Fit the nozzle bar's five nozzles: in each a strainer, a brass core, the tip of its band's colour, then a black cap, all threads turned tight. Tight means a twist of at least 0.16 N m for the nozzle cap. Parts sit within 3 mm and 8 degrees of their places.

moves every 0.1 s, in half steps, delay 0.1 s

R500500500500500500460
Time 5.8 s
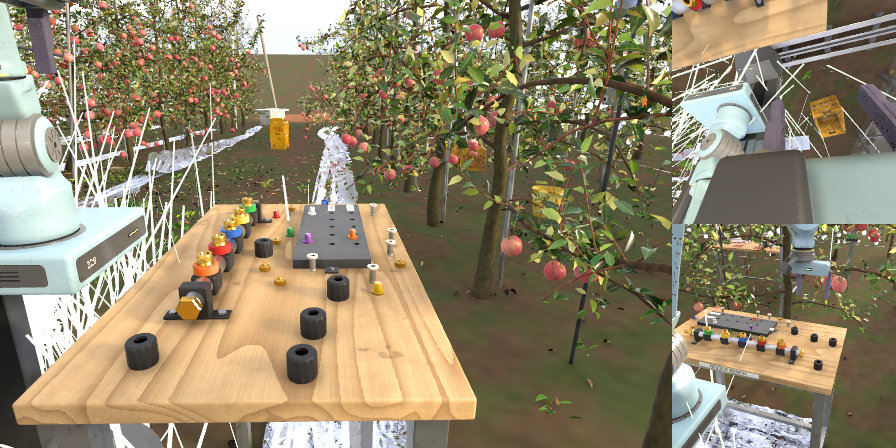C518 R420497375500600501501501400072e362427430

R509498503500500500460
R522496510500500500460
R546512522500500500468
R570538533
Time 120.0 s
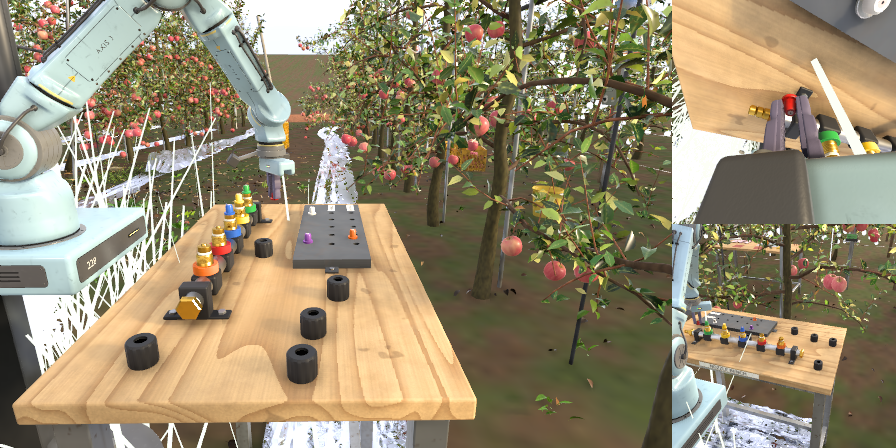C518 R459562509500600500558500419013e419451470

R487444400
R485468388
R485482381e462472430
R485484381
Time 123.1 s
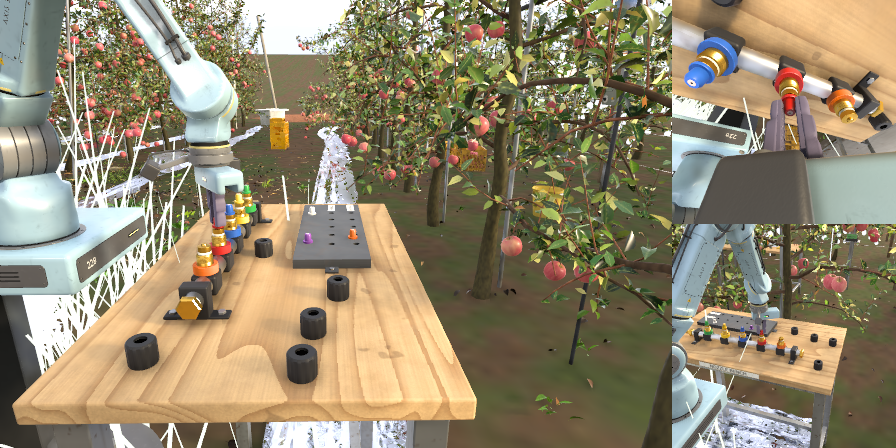C518 R448555424500600501558501418012e398439425

hold
hold
R500500500500500500510
hold
hold
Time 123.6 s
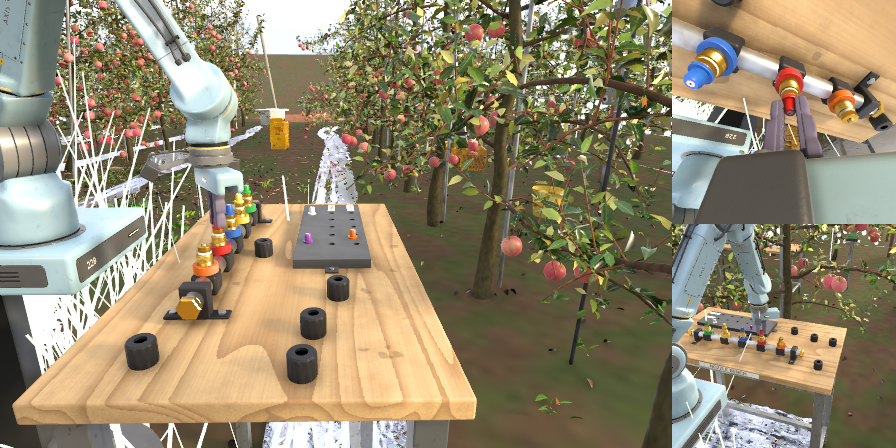C518 R448555424500600501558501418013e398439425

hold
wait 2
R499496502
R497490505500500500503
R502474506
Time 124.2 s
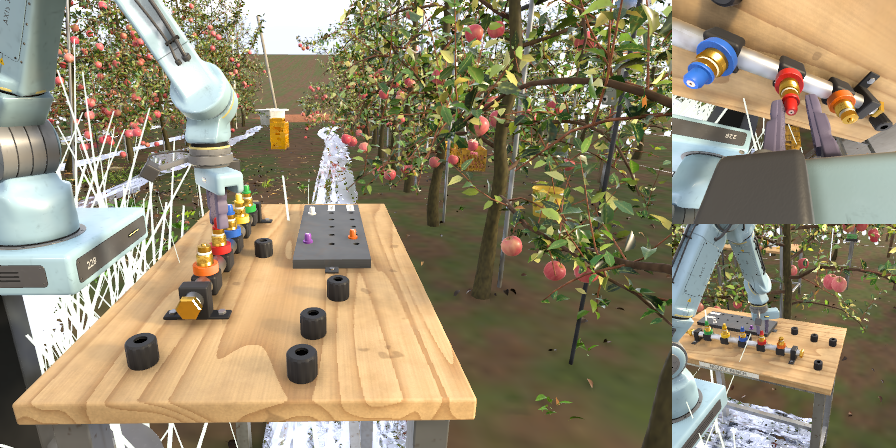C518 R448555424500600501558501418022e398439425

R516462510
R548472529
R582492551
R600510564
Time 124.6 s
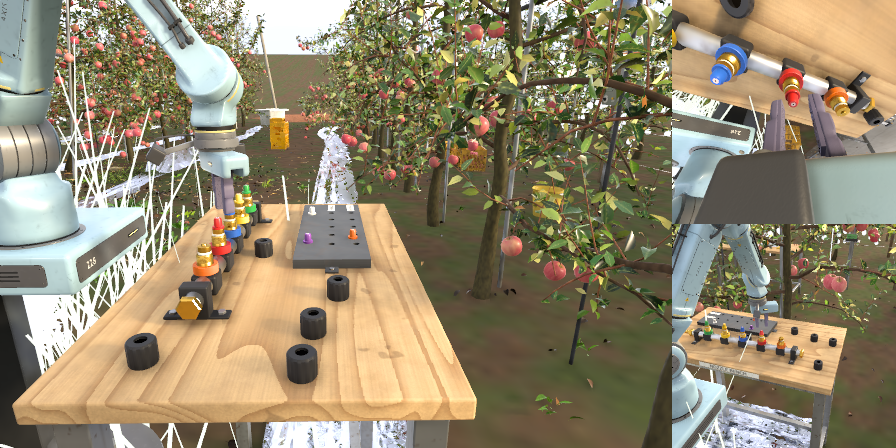C518 R452549428500600501558501418025e397438428

R603522565e581548513
R605528565
R604530563
R603528565
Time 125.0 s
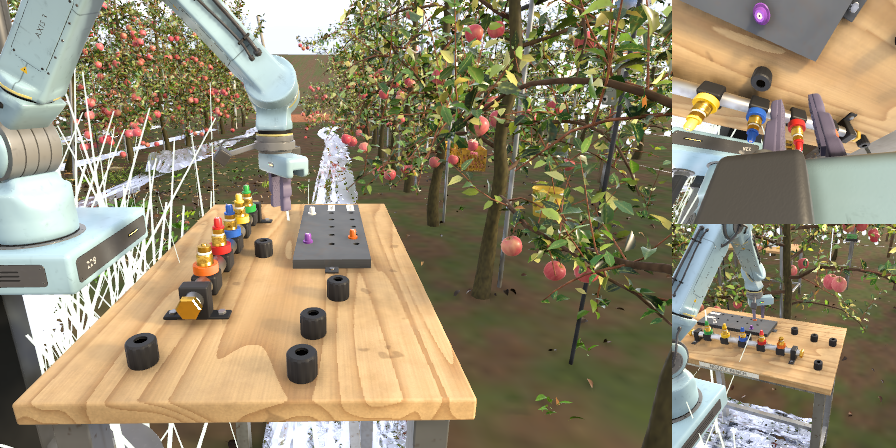C518 R475553441499600501558501418025e414448431

R601530566
R593530560
R579528549499498498500
R558528535
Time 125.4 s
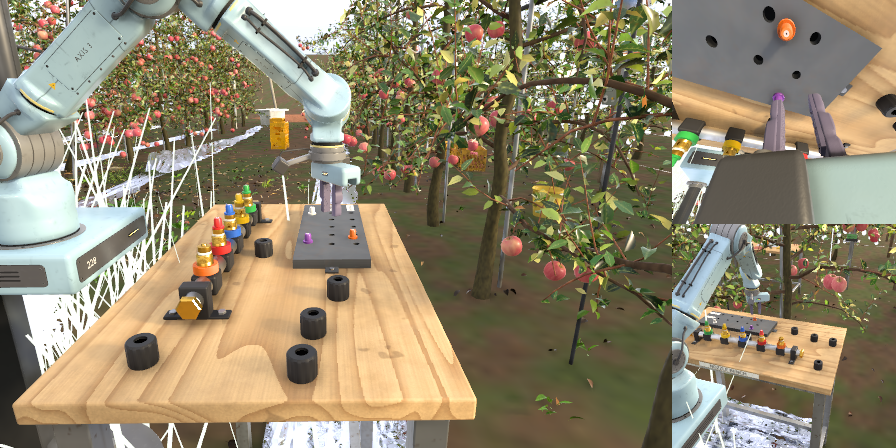C518 R496560455499600500558501418025e430463439

R538528522
R517516509
hold
R500500500
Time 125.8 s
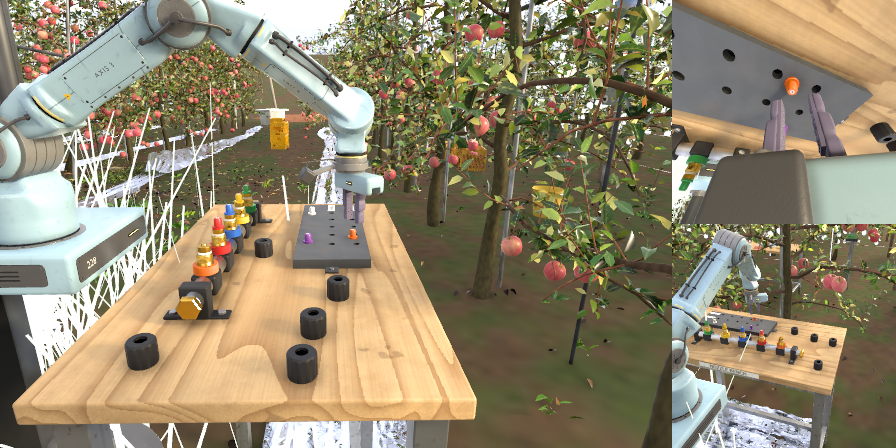C518 R505565460499600500559500419025e437471444

hold
hold
hold
R500518500
R502536499
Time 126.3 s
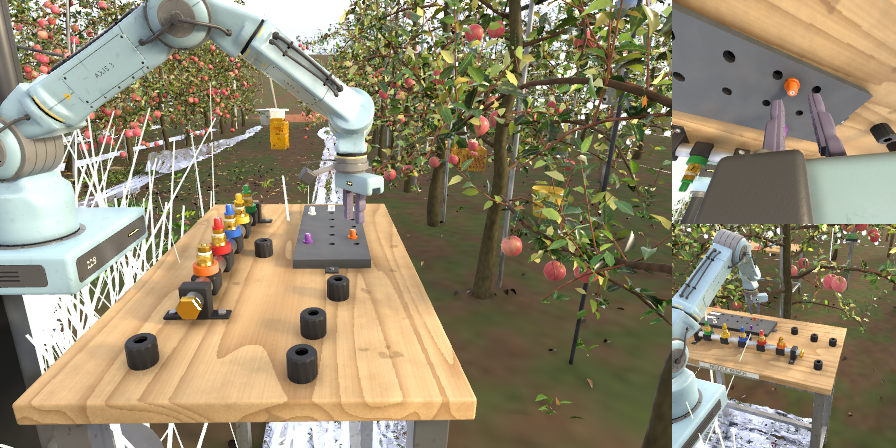C518 R505565460500600500559500419025e437471444

R501540498
R503530495
R501516496
hold
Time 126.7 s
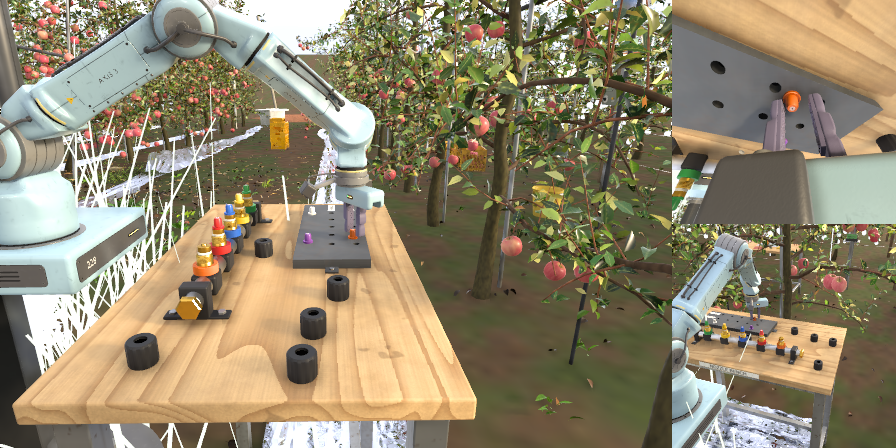C518 R506572460500600500559500419025e440475443

hold
hold
hold
R500500500500500500484
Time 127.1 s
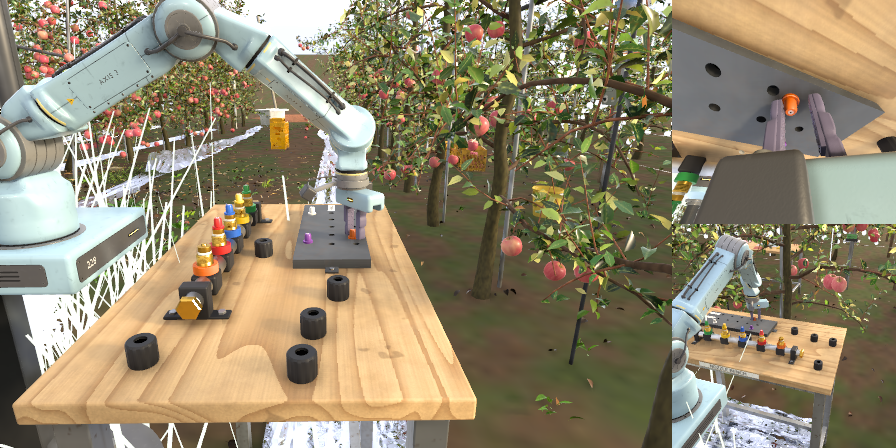C518 R506573460500600500559500419025e440476443

hold
hold
hold
R500500500500500500495
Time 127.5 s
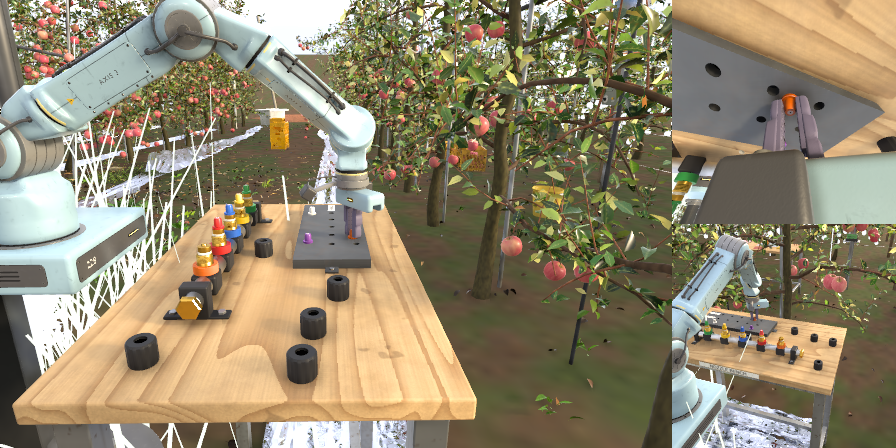C518 R506573460500600500559500419012e440476443

hold
hold
R500500500500500500504
hold
hold
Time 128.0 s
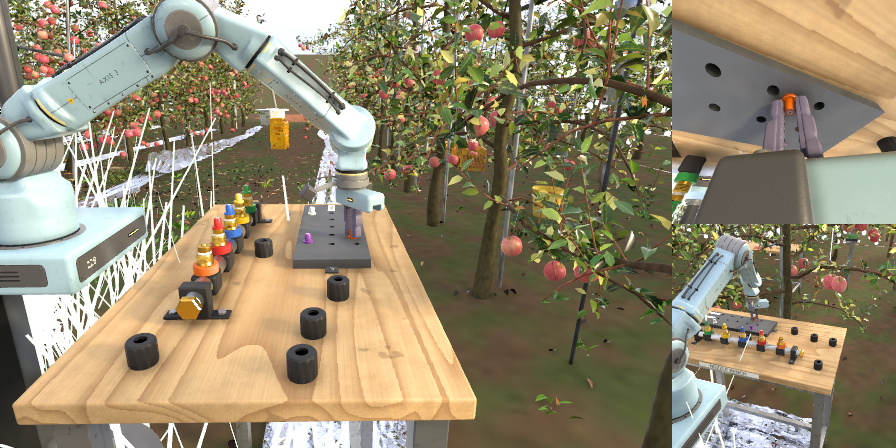C518 R506573460500600500559500419012e440476443

hold
hold
R491484492
R480468481
R456462457
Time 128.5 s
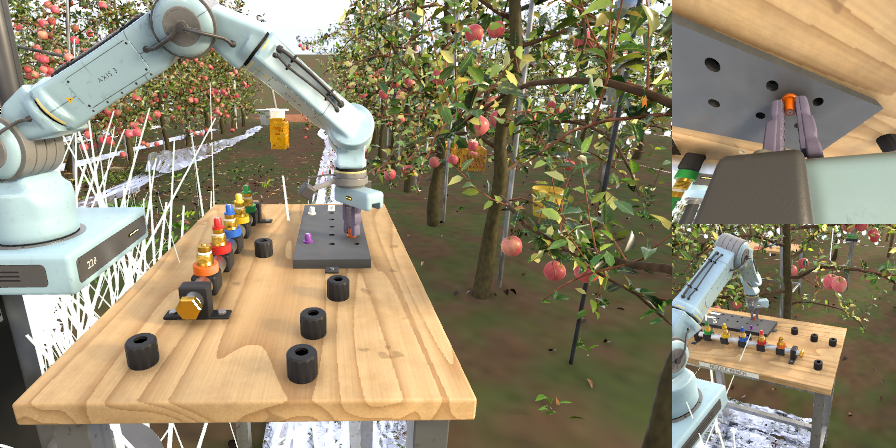C518 R505571459500600500559500419012e439475443

R434466434
R422468419
R417470418
R414472415
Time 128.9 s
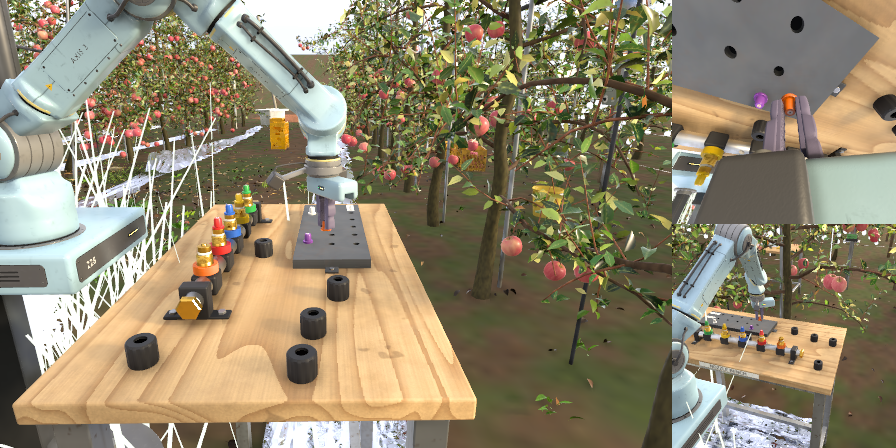C518 R490563444500600500558500419012e429462435

R414472415
R416472414501502502500e429454450
R416472414
R416472414
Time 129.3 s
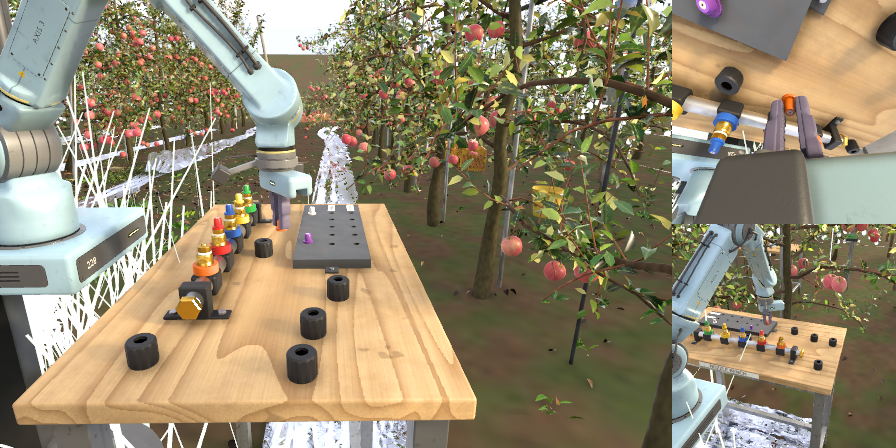C518 R472557426500600501558501418012e414450424

R417474418
R423478425
R434484434
R450496450
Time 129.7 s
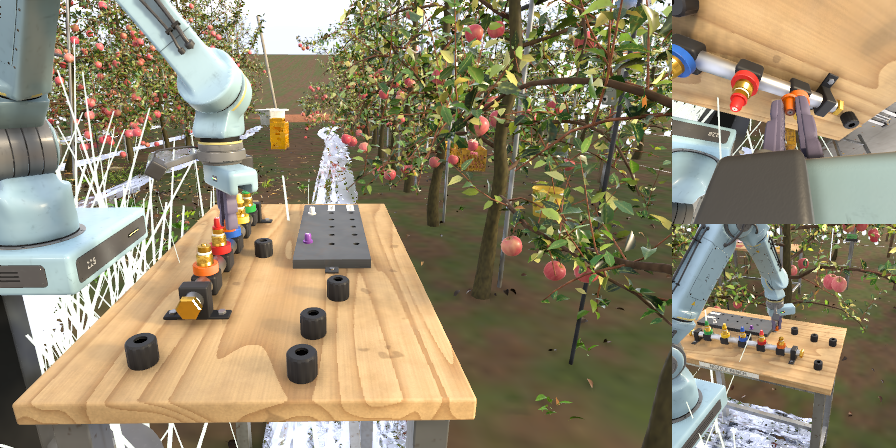C518 R455552409500600501558501418012e399443417

R467508468
R485508484
hold
hold
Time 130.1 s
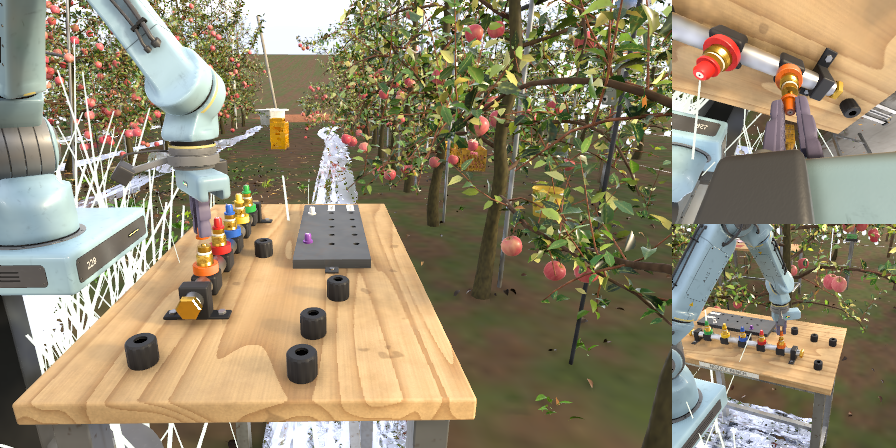C518 R448552403500600501558501418012e394441414

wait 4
R500502500
R500504500
R500506500
R500508500
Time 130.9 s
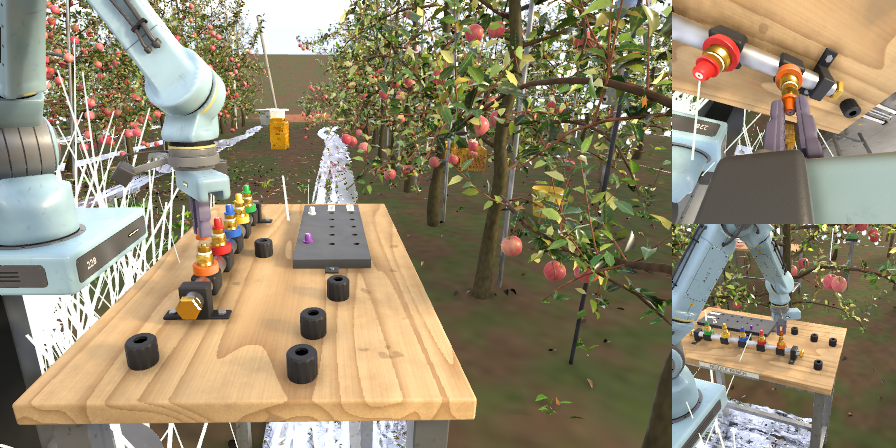C518 R448553403500600501558501418012e394441414

R500508500
R502508499
R500508500
R500506500
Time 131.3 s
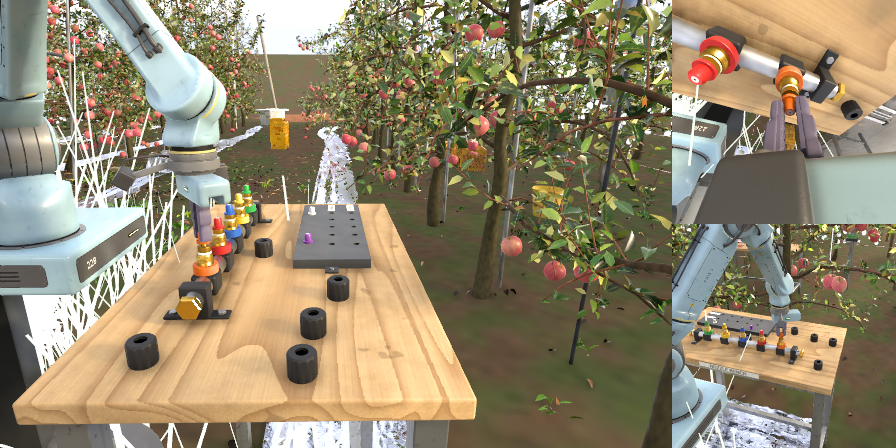C518 R449554403500600501558501418012e395442414

R500504500
R500502500
hold
hold
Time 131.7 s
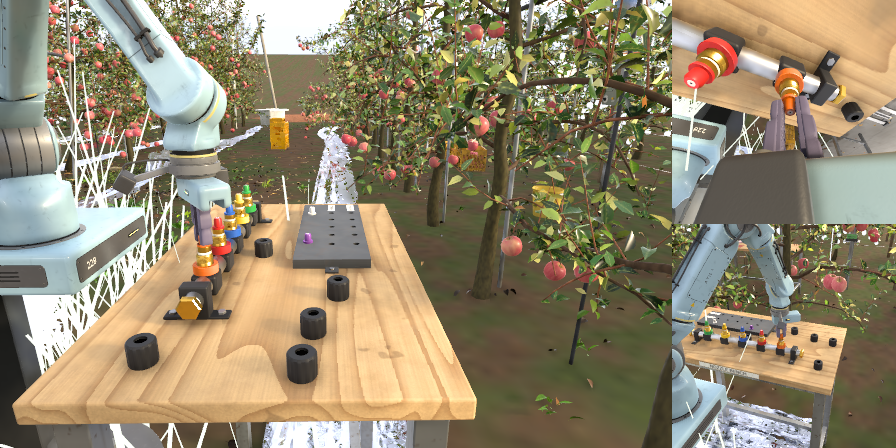C518 R449555403500600501558501418012e396443413

R500500500500500500510
hold
hold
hold
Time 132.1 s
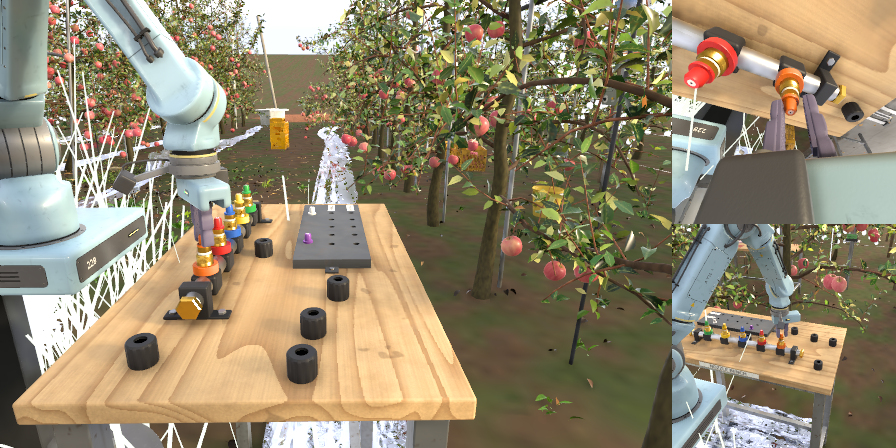C518 R449555403500600501558501418022e396443413

hold
hold
R499496502500500500521
R497490503
R498476499
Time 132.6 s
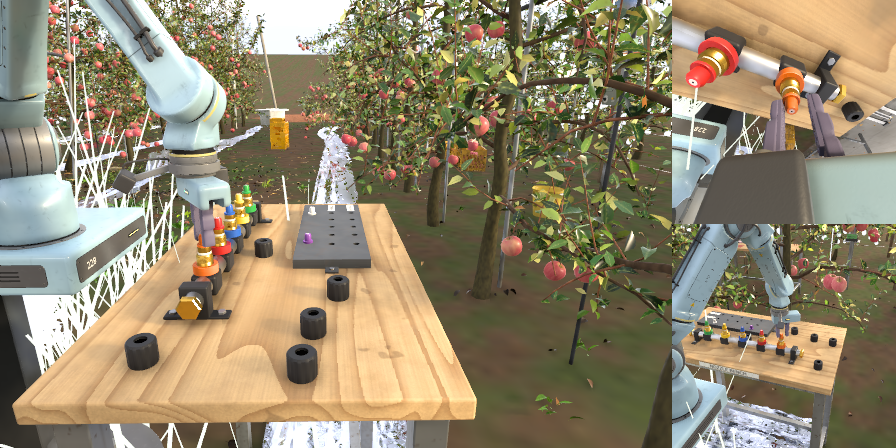C518 R448555403500600501558501418029e395442414

R497468489500494500500
R490478459499480498500
R480498427500466500500
R474520407500452500500
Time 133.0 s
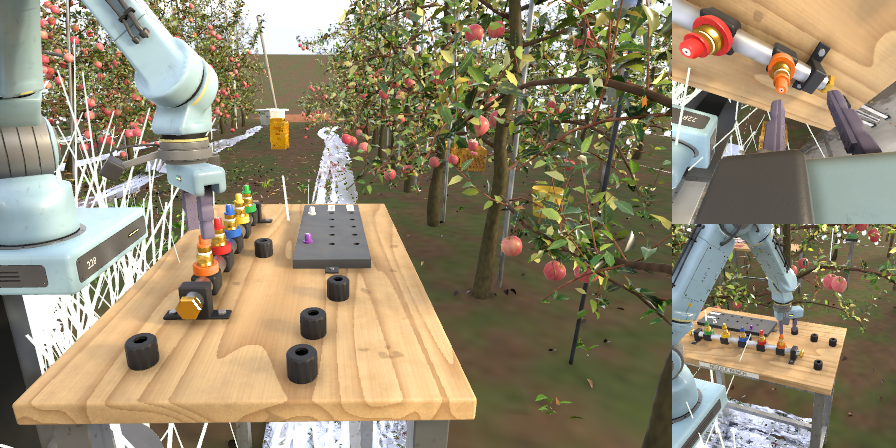C518 R447550398500600500566500425043e391440413

R473534402500442500500
R473540402500440500500
R476542405500442500500
R477540417500450500500e479542431
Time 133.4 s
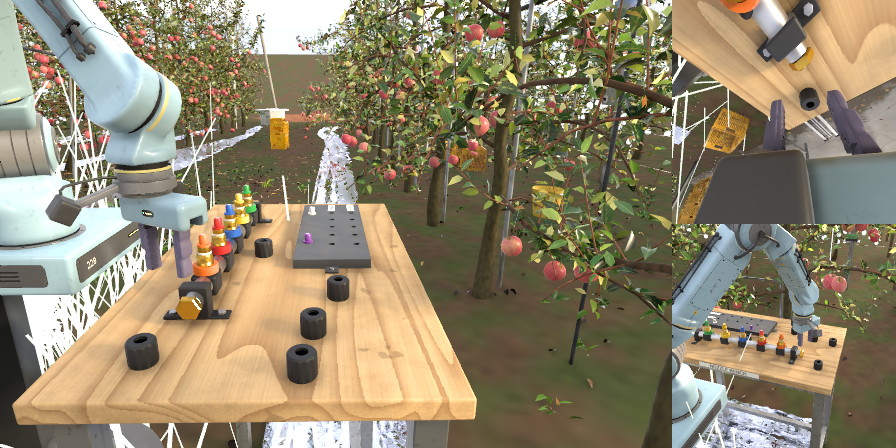C518 R441557376500600501591500458043e387447399

R482536432500462500500e481538443
R488532452499476498500
R493526471499486498500
R496516487
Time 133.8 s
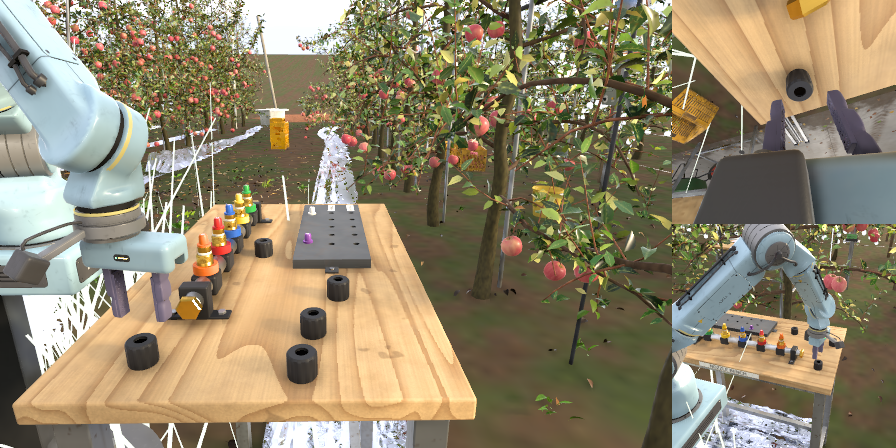C518 R437565364500600501598500482043e384455386

hold
hold
hold
hold
R500520500
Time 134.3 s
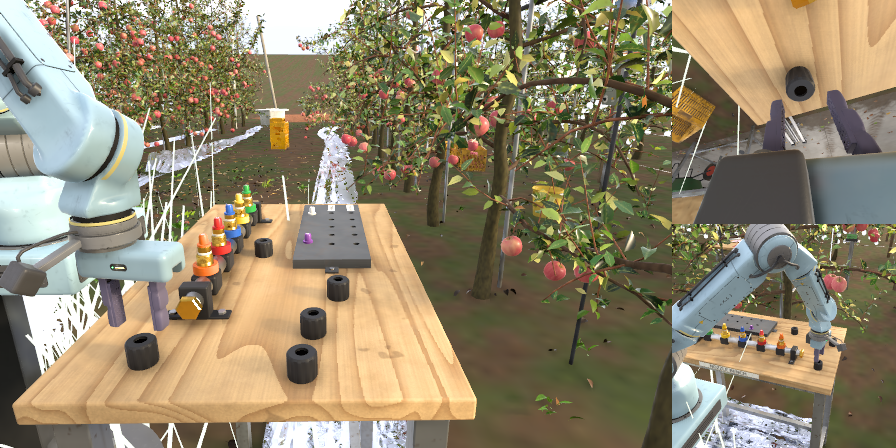C518 R437566362501600501599500483043e383457385

R502540499
R504546499
R504536501
R502518499
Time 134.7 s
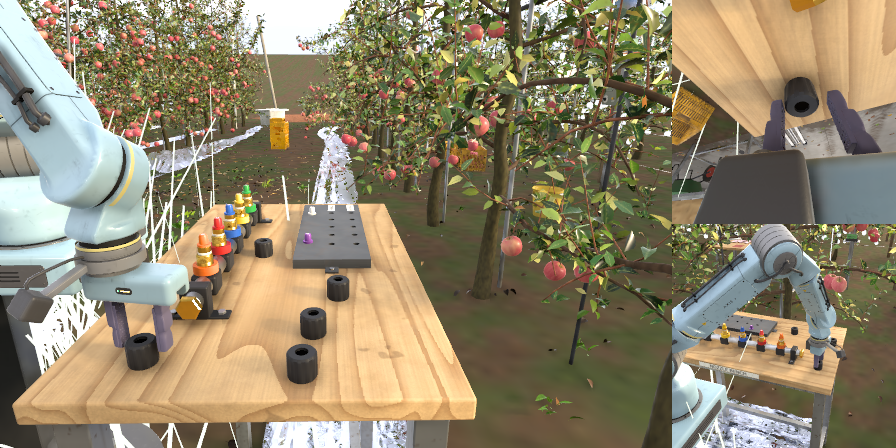C518 R437574362500600501599500483043e386460382

R500506500
hold
hold
R500500500500500500480
hold
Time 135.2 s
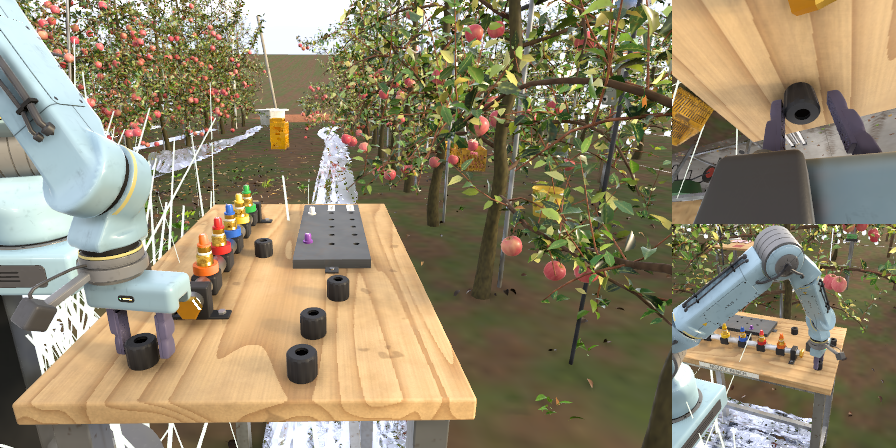C518 R437575362501600501599500483043e387462382

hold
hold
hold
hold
